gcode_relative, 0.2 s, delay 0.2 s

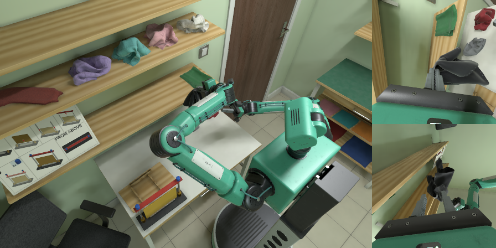R 546 -92 371, 38 86 33, -91 40 0, 39. L 581 61 577, 87 -4 -50, -50 5 -87, 3. Base. Camera -85 673 1405, 50 -39 -77, -63 -78 -1

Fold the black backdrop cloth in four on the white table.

T1 G91 G1 X-5.8 Y13.3 Z5.1 A0.8 B-0.2 C-6.7 S34.4
T2 G91 G1 X0.0 Y0.0 Z0.0 A0.0 B0.0 C0.0 S0.4
